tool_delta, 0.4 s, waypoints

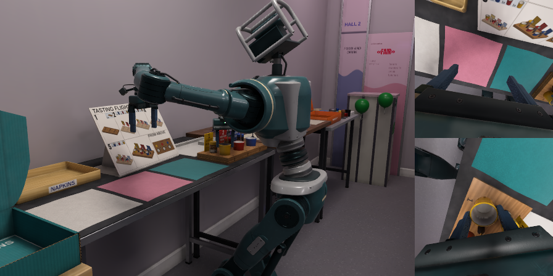R 83 346 1626, 0 100 -1, -100 0 -8, 57. L -240 220 1349, 0 100 0, 51 0 86, 110. Base. Camera 1263, 0 19 98, 100 0 0

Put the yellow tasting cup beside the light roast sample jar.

R500500508500500500497 L500500500 B500500500
